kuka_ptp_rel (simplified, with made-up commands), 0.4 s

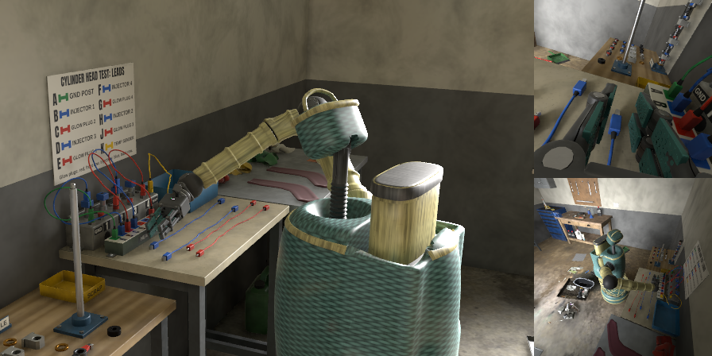R joints 137 33 36 112 33 -46 65, 645 31 856, -18 92 -34, 98 19 0, 29. Torso joints 319. Base. Camera -654 1433 1561, 52 -81 -27, -84 -55 2

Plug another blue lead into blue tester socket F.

PTP_REL {A1 -1.63, A2 0.00, A3 0.09, A4 0.27, A5 0.05, A6 0.90, A7 -1.57}
